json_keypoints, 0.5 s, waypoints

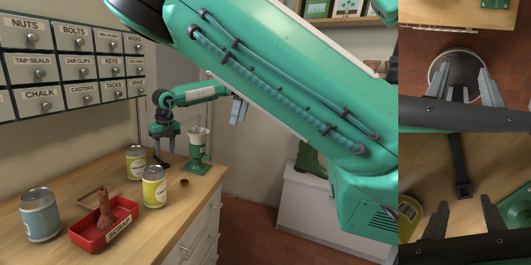R 679 -78 65, 0 0 -100, -54 -84 0, 46. L 395 -31 251, 16 -2 -99, -16 -99 0, 42. Camera 257 563 412, 38 -87 -33, -91 -41 3
{"right": {"points": [678.8, -78.2, 185.2, 697.0, -50.3, 65.3, 661.3, -105.8, 65.1]}, "left": {"points": [376.1, -27.9, 369.6, 390.2, -61.0, 251.0, 399.9, -0.1, 251.2]}}

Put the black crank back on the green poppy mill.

{"right": {"points": [678.4, -78.6, 137.9, 697.0, -49.9, 18.2, 662.0, -105.9, 17.6]}, "left": {"points": [376.9, -28.9, 368.9, 390.4, -61.4, 250.1, 399.8, -0.4, 250.5]}}
